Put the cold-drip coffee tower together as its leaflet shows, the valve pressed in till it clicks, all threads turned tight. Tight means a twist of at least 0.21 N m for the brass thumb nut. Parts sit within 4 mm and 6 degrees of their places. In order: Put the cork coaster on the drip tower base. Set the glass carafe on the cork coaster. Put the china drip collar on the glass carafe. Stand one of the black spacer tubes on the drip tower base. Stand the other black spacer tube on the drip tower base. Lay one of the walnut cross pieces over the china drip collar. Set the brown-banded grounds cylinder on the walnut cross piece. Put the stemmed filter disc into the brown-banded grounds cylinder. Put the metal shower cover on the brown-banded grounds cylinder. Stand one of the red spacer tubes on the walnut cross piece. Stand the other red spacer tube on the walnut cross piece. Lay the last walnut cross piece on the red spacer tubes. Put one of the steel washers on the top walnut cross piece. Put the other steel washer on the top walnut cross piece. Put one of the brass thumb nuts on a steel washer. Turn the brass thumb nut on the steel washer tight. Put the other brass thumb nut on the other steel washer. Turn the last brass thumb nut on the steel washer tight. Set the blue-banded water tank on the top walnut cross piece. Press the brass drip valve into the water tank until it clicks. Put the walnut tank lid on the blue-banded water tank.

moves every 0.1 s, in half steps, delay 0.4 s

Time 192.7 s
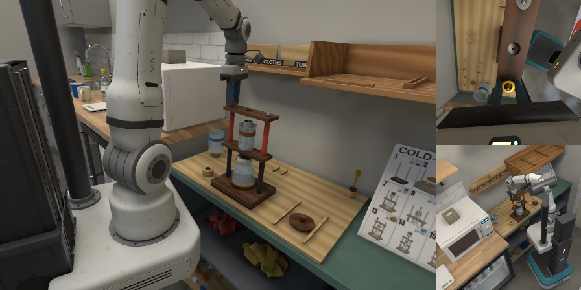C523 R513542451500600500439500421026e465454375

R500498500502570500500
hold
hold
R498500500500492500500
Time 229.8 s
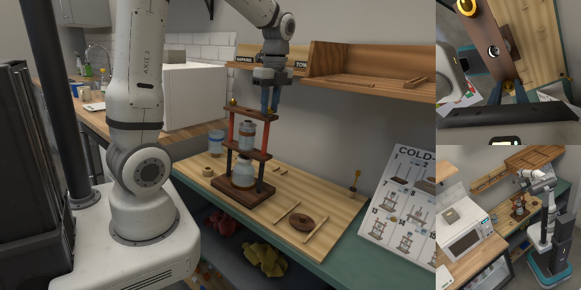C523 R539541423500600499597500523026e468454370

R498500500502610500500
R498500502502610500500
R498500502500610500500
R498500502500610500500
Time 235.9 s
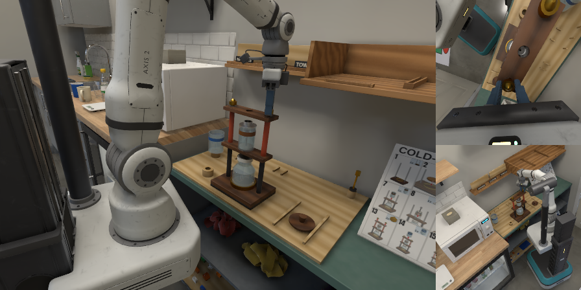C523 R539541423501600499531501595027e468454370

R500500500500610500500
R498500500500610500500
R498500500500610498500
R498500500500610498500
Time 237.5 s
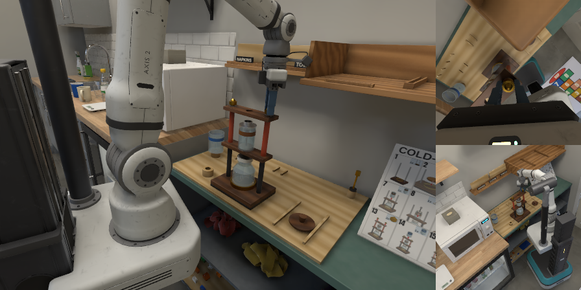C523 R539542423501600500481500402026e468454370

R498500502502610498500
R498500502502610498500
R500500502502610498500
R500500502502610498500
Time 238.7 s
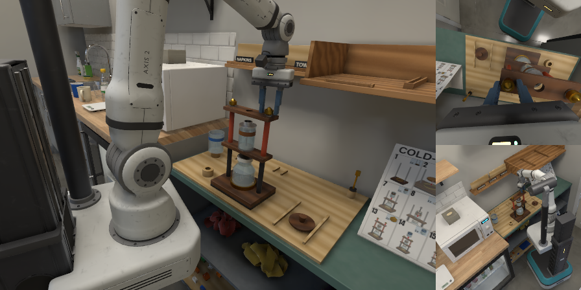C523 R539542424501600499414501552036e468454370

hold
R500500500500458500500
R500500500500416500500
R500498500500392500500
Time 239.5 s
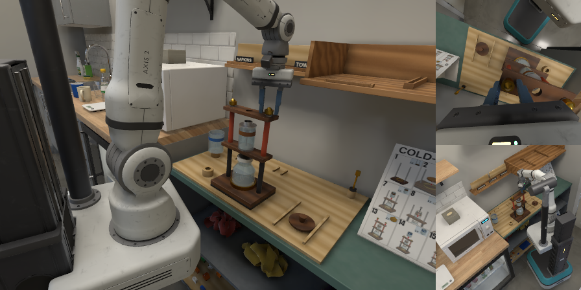C523 R539542424501600500404501527036e467454370

R498500500500390500500
R498500500500390500500
R500500500500390500500
R500498500498390500500
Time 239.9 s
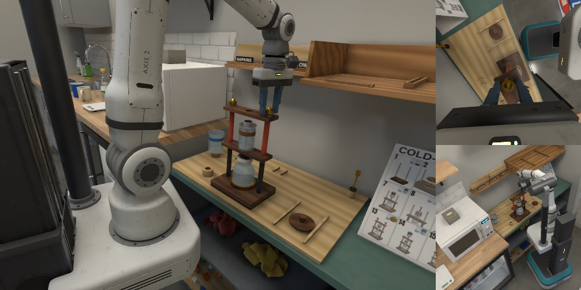C523 R539542424501600500416501445036e468454370

R500500500498390500500
R500500500498390502500
R500500498500390502500
R500500500500390502500
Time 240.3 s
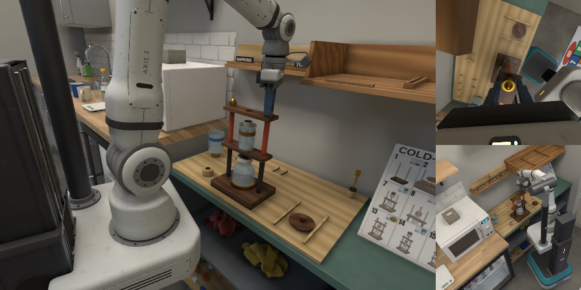C523 R539542423500600501468501405036e468454370

R500500500500390500500
R500500500498390500500
R500500500498390500500
R500498500500390500500
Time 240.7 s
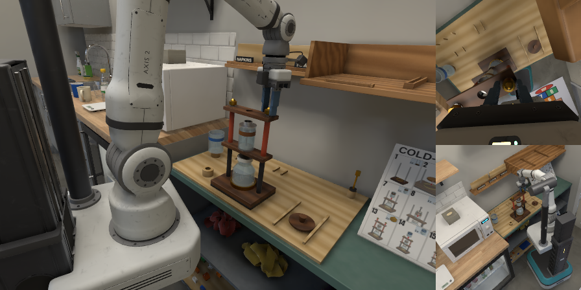C523 R539542423500600500551500414036e468454370

R500498500500390500500
R500500500500390500500
R500500500498390500500
R500500500498390500500
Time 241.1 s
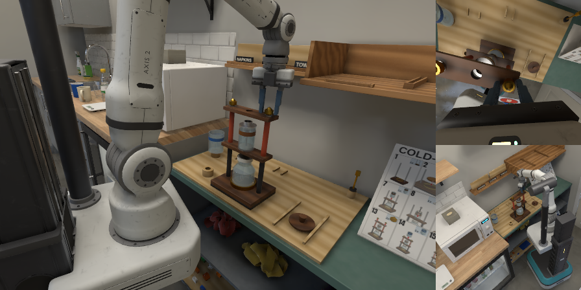C523 R539542423500600499593500464036e468454370

R500500500498390500500
R500500500500390502500
R500500500500398502500
R500500498500434500500
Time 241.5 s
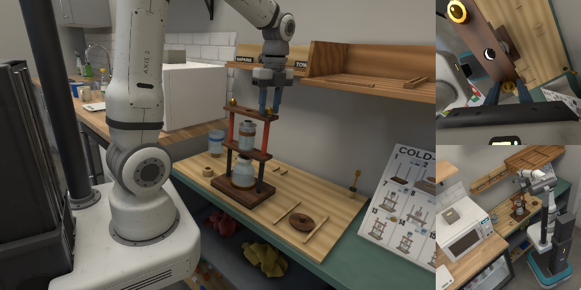C523 R539542424501600499588500547036e468454370

R500500498500472500500
R500498500
R500500500500500500480
R500500500
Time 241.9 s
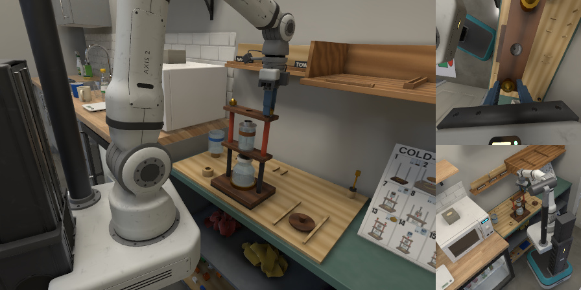C523 R539542424500600499542501591036e468454370

hold
hold
hold
hold
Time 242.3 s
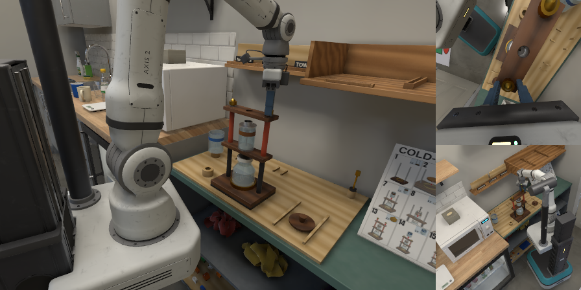C523 R539542423501600499530501595031e468454370

R500498500500540500500
R500498500500580500500
R500498500500602500500
R500498500500604498500
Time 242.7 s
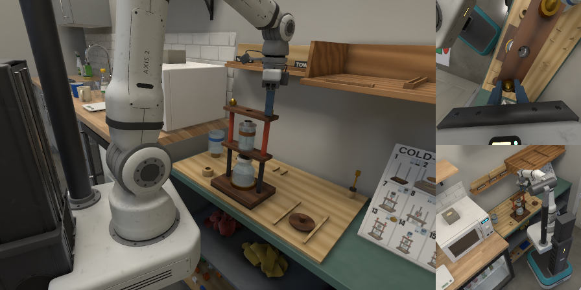C523 R539542423501600499530501595025e468454370

R500498500500604498500
R500498500500604498500
R500498500502604498500
R498498500502604498500
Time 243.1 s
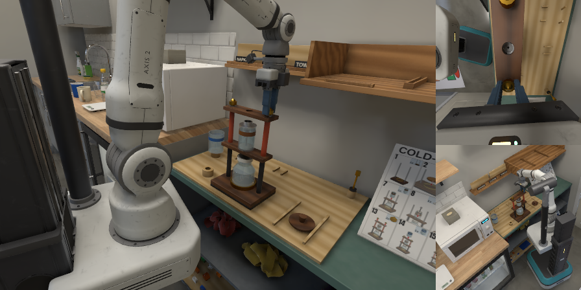C523 R539542423500600499580501561025e468454370

R498498500502604498500
R498498500500604498500
R498498500500604498500
R498498500500604498500
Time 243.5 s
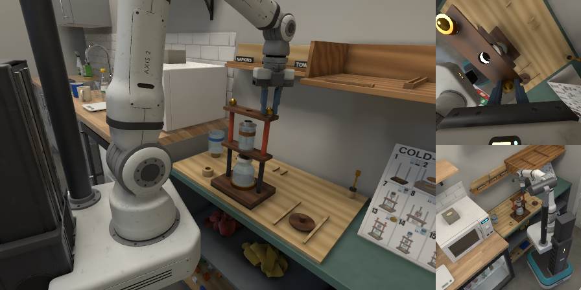C523 R539542423500600499600500502025e468454371

R498498500500604498500
R498498502500604498500
R498498502502604498500
R498498502502600498500
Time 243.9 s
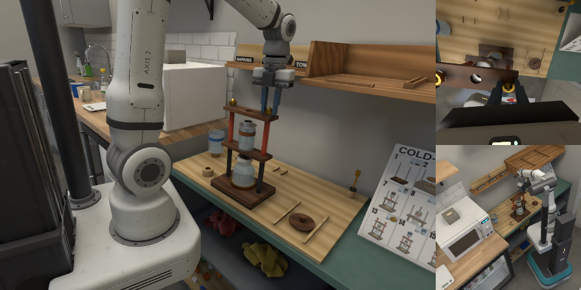C523 R539542423500600499570500429025e468454370

R498498502502576500500
R498498502500550500500
R498498502500536500500
R498498502502532500500
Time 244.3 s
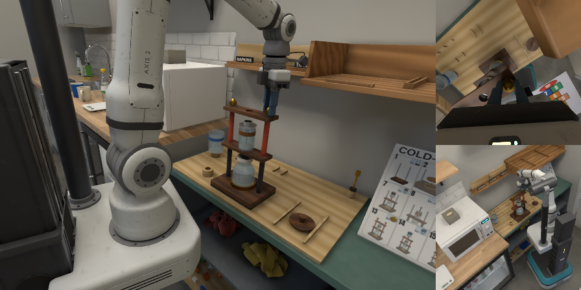C523 R539542423500600500515500401025e468454370

R498498502502530500500
R498498502502530500500
R498498502502530500500
R498498502502532500500
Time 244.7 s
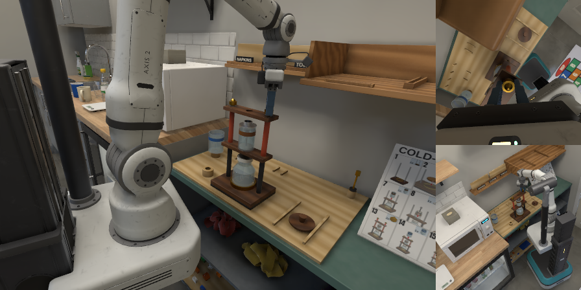C523 R539542423500600500479500402025e468454370

R498498502502532500500
R498498502502530498500
R498498502502530498500
R498498502502530500500
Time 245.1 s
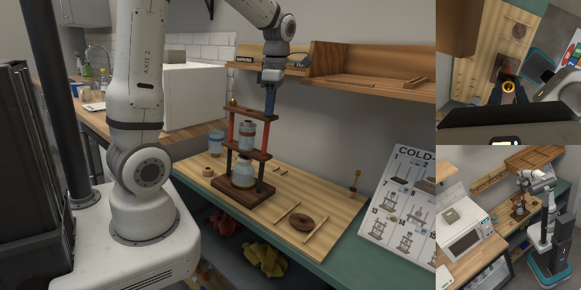C523 R539542423500600500456500410025e468454370

R498498502502532500500
R498498502502532500500
R498498502502530500500
R498498502502530500500
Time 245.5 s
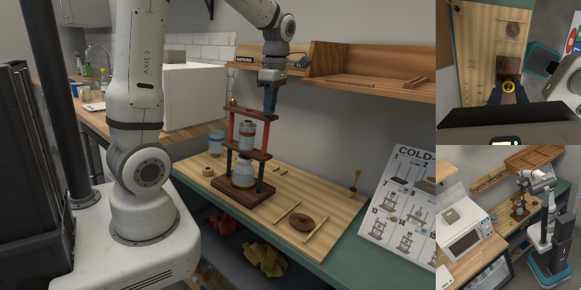C523 R539542423500600500438500421025e468454370

R498498502502532498500
R498498502502532498500
R498498502502530498500
R498498502502530500500
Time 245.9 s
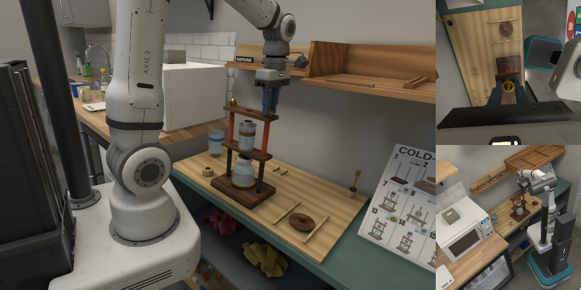C523 R539542423500600500424500435025e468454370

R498498502502532500500
R498498502502532498500
R498498502502532498500
R500498502500532498500
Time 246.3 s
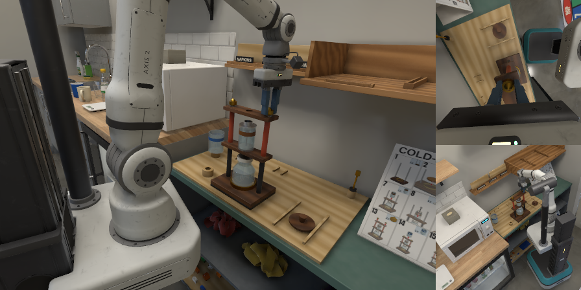C523 R539542423501600500412500452025e468454370

R500498502500532500500
R500498502502530500500
R500498502502524498500
R500498502500516498500
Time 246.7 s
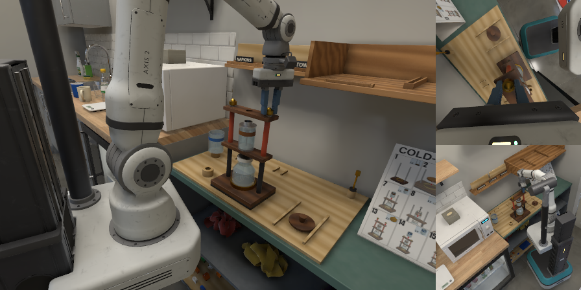C523 R539542423501600500403501475025e468454370

R500498502500512500500
R500498502500512500500
R500498502502512498500
R500498502502512498500
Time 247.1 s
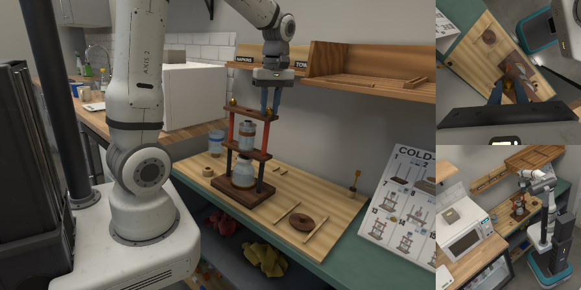C523 R539542423501600500400501490025e468454370

R500500500500500500500
hold
hold
hold
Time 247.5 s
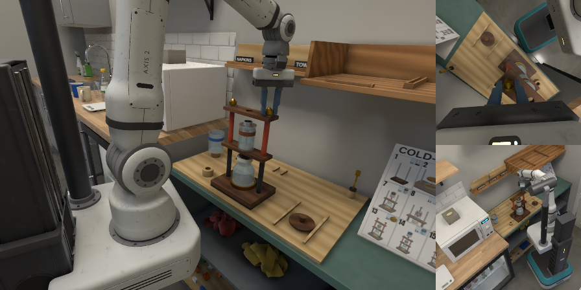C523 R539542423501600500400501497025e468454370

hold
R500500500500498500513
hold
hold
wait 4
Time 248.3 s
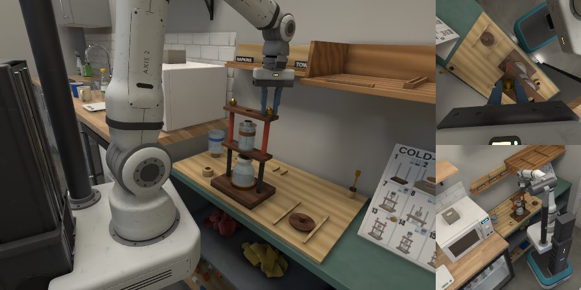C523 R539542423501600500400501497025e468454370

hold
hold
hold
R500472502500498500500
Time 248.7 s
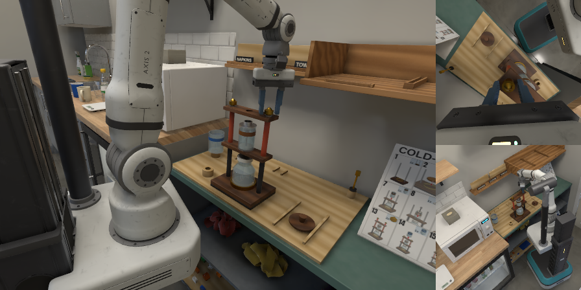C523 R539542423501600500400501496038e468454370

R499446510500496500511
R493438541500494500500
R487452575498490500523
R482474599498484500500
R477492606500482500518
R473510604500480500500
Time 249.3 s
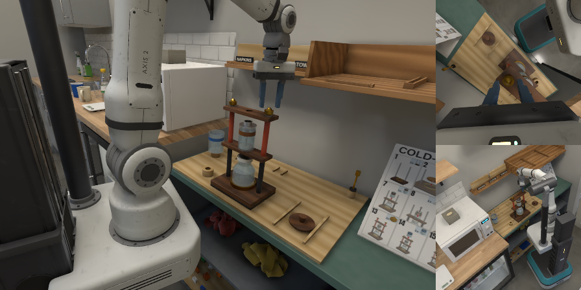C523 R539535424501600500400501495041e467454370

R473524604500478500513
R472536601500478502500
R468542599502478502511
R466550595502478500500
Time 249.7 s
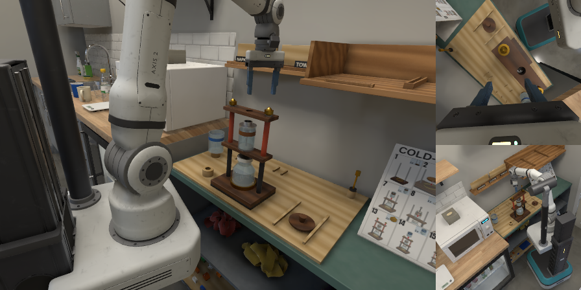C523 R535531444501600499401501484072e471455376

R465554590502476500500
R463560586500478500500
R462562584502478500500
R460566582502478500500
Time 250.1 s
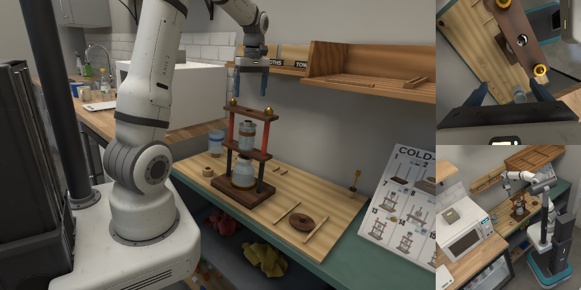C523 R528538464501600498405500469092e476458388

R460566578502478502500
R459568576502480502500
R457572573502482500500
R455574569502484500500
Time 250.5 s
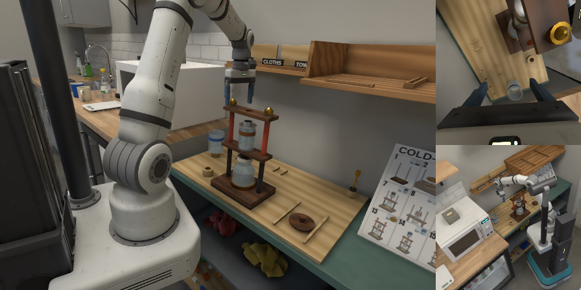C523 R520550481501600499411500455092e478463401

R456574565502486500500
R456574561
R459570553502496500500
R467564538
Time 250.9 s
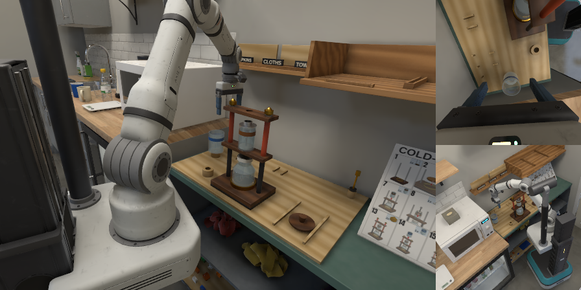C523 R510566497501600499419500442092e478472417

R479552524
R489530511
R496512503
hold
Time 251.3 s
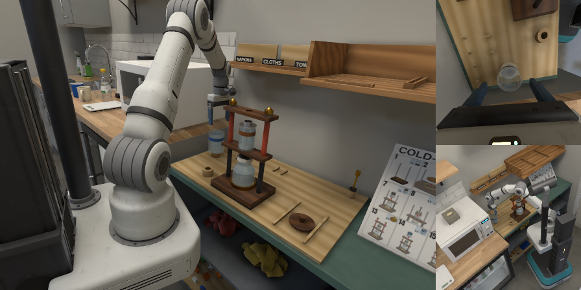C523 R503579507500600499421500439092e477478426

hold
hold
R500498500
hold
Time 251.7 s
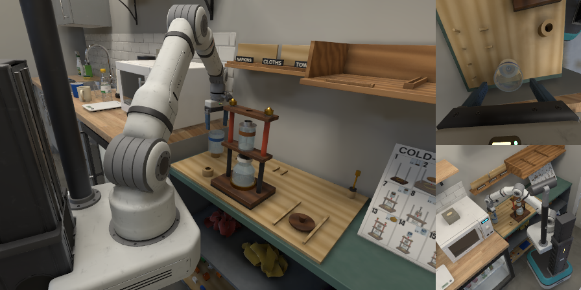C523 R501584509500600500421500439092e477482430

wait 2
R500516500500502502500
R500532500502504502500
R500546500
R498546500
R498540500
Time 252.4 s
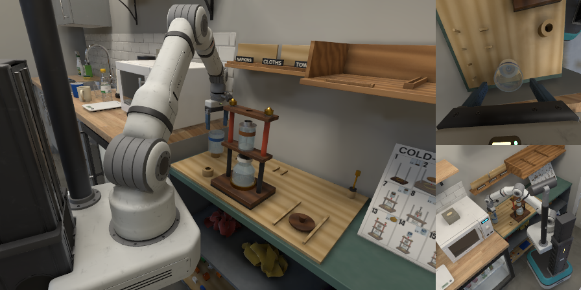C523 R501584509500600500421500439092e477482430

R500528500
R500514500
hold
hold
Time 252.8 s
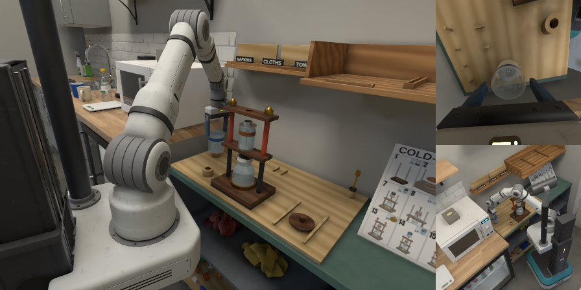C523 R501593509499600500420500440092e478485432

R500500500500500500471
hold
hold
hold
hold
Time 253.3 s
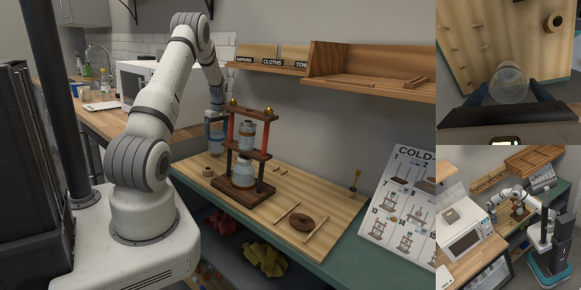C523 R501596509499600501420500440092e478486434

hold
hold
hold
R500476500500498500500
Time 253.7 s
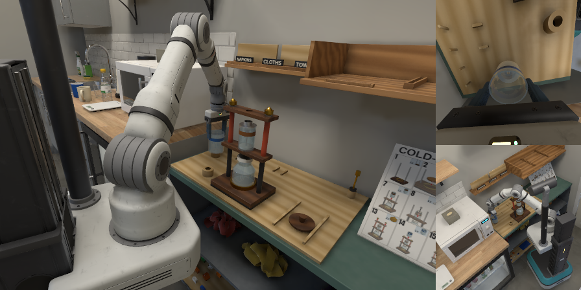C523 R501596509499600501420500440075e478486434

R502452498
R507422489
R515406476
R524396465
R530396455
R532398450500498500500
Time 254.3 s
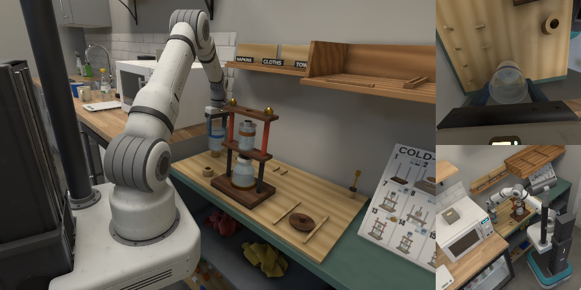C523 R501590509499600501421500439075e478485432

R531400447
R531402443
R531404441
R532404439
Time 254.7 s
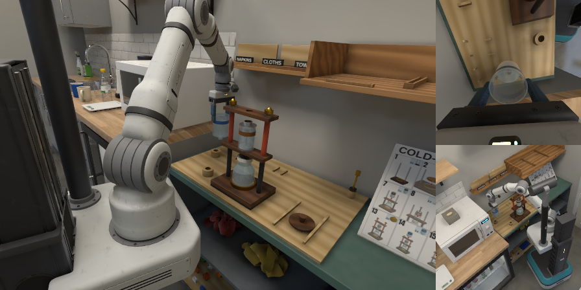C523 R506570502499600501421500439075e478475422

R530406435500498500500
R528408433
R527410429500498500500
R527412425
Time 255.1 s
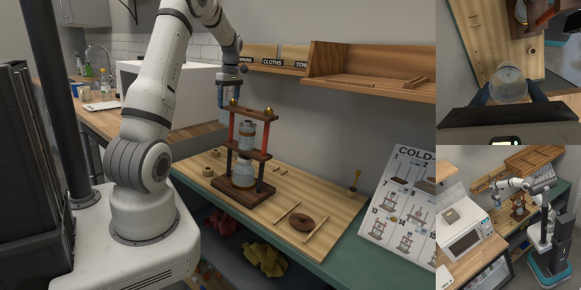C523 R513548489499600501421500439075e477465406

R526418421500498500500
R524424414
R521430408498498500500
R520442402
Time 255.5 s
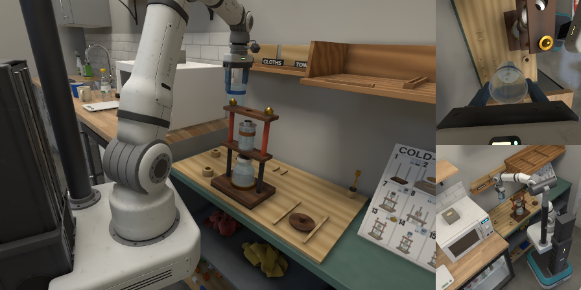C523 R519532477499600501422500437075e475461397

R516456397498498500500
R512480399
R507500408498498498500
R504520434
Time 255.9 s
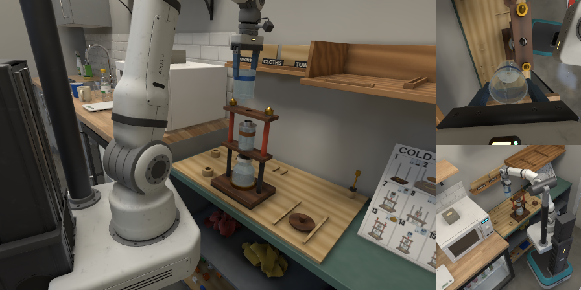C523 R524518460499600501423500437075e472456384

R503528460
R502522482
R501508494
hold
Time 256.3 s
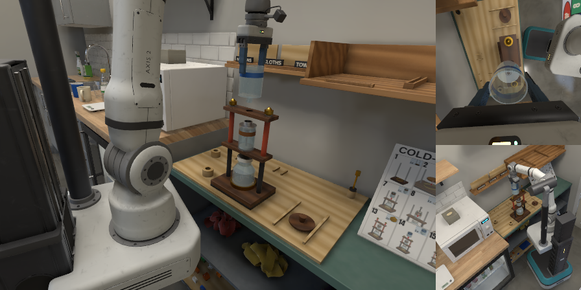C523 R526515441500600501423500436075e465454372

hold
hold
hold
hold
